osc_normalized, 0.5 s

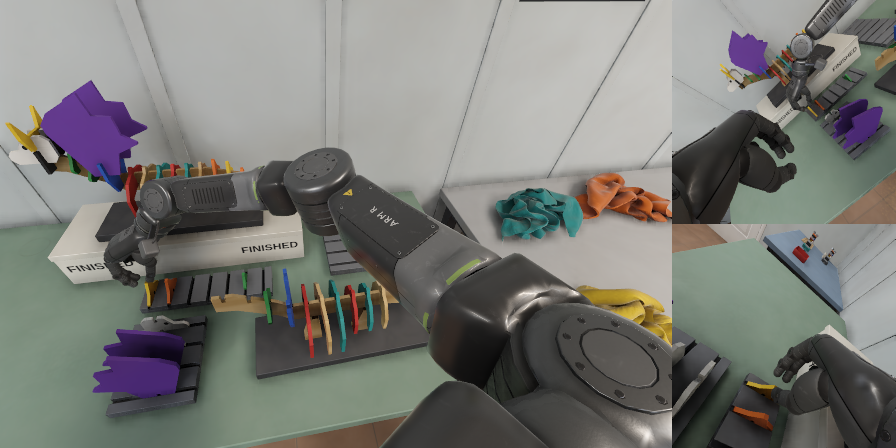R 633 -8 877, 2 5 -100, 50 87 6, 12, tips 15 33 125, 24 60 126, 6 60 126, -10 40 66, -22 39 60. L 447 203 1102, 5 -4 -100, -76 64 -6, 12, tips 15 -33 124, 24 -60 126, 6 -60 125, -10 -40 66, -22 -39 59. Base. Head -40 41. Camera 71 -53 1408, 55 -49 -68, -65 -76 2

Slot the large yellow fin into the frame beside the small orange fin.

[-0.014, -0.007, 0.004, 0.000, 0.000, 0.000, 0.74, 0.000, 0.000, 0.000, 0.000, 0.000, 0.000, 0.000, 0.000, 0.000, 0.000, 0.000, 0.000, 0.000, 0.000, 0.000, 0.000, 0.000, 0.000, 0.000, 0.000, 0.000, 0.74, 0.000, 0.000, 0.000, 0.000, 0.000, 0.000, 0.000, 0.000, 0.000, 0.000, 0.000, 0.000, 0.000, 0.000, 0.000, 0.000, 0.000, 0.000, 0.000, 0.000]
